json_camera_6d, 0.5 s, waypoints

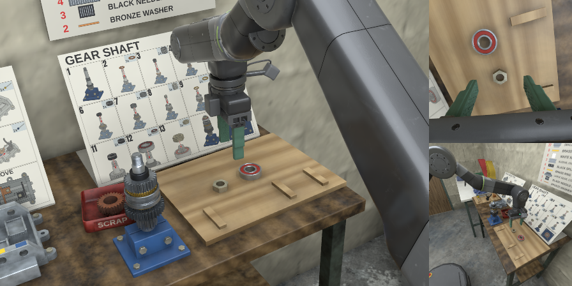R 33 3 1000, 6 87 49, 34 45 -83, 66. Camera 614, -6 -87 -50
{"arm": {"position": [0.033, 0.003, 1.000], "rotation": [0.938, -0.216, 0.271, 0.342, 0.446, -0.827], "gripper": 0.066}}

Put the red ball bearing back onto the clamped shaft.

{"arm": {"position": [0.076, 0.030, 1.065], "rotation": [0.938, -0.218, 0.270, 0.342, 0.450, -0.825], "gripper": 0.066}}
